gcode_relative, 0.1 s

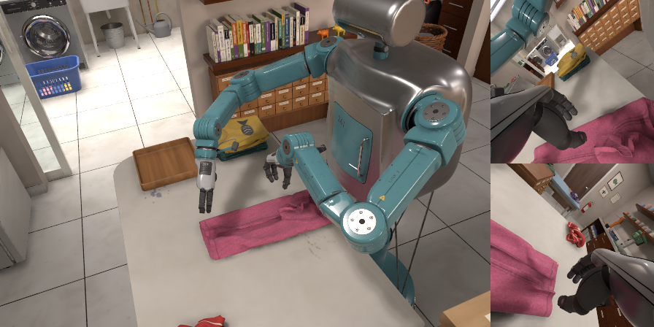R 586 -41 113, 14 0 -99, 39 92 5, 37, tips 15 21 124, 21 73 125, 4 73 125. L 352 -33 123, -1 2 -100, -25 97 2, 35, tips 15 -22 125, 21 -72 126, 4 -72 125. Base. Camera 716 799 899, -23 -76 -61, -94 34 -7

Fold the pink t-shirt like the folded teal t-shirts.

T1 G91 G1 X1.2 Y-2.2 Z-0.1 A0.4 B0.7 C-2.0 S43.5
T2 G91 G1 X3.7 Y8.5 Z0.2 A-0.2 B0.2 C2.0 S43.3
